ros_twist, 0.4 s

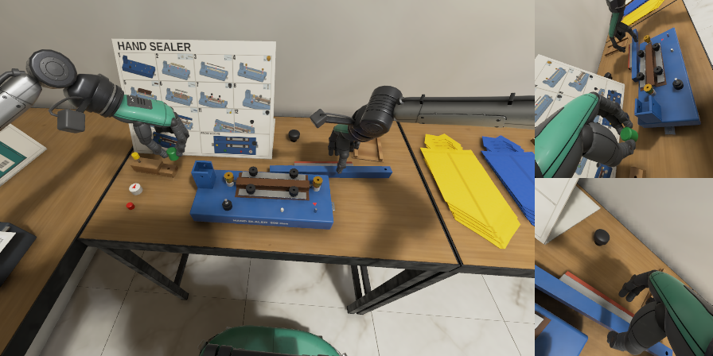R 573 -141 50, -14 -1 -99, 99 5 -14, 55, tips 15 12 124, 24 82 125, 7 82 125, -10 40 66, -22 40 59. L 491 252 140, 0 0 -100, -46 89 0, 13, tips 16 -32 124, 24 -61 125, 6 -59 125, -10 -43 56, -22 -42 51. Base. Head 4 43. Camera 151 7 495, 61 6 -79, 8 -100 -1

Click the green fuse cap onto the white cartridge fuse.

right_twist: {linear: {x: 0.000, y: 0.000, z: 0.000}, angular: {x: 0.00, y: 0.00, z: 0.00}}
right_gripper: {position: 0.056}
right_thumb: {thumb_x: 0.000, thumb_y: 0.000, thumb_z: 0.000}
right_index: {index_x: 0.000, index_y: 0.000, index_z: 0.000}
right_middle: {middle_x: 0.000, middle_y: 0.000, middle_z: 0.000}
right_ring: {ring_x: 0.000, ring_y: 0.000, ring_z: 0.000}
right_little: {little_x: 0.000, little_y: 0.000, little_z: 0.000}
left_twist: {linear: {x: -0.121, y: -0.200, z: 0.018}, angular: {x: -0.04, y: -0.02, z: -0.46}}
left_gripper: {position: 0.000}
left_thumb: {thumb_x: 0.000, thumb_y: -0.003, thumb_z: -0.001}
left_index: {index_x: -0.001, index_y: 0.002, index_z: 0.000}
left_middle: {middle_x: 0.000, middle_y: 0.000, middle_z: 0.000}
left_ring: {ring_x: 0.000, ring_y: 0.000, ring_z: 0.000}
left_little: {little_x: 0.000, little_y: 0.000, little_z: 0.000}
cmd_vel: {linear: {x: 0.000, y: 0.000}, angular: {z: 0.000}}
head: {pan: 0.00, tilt: 0.00}
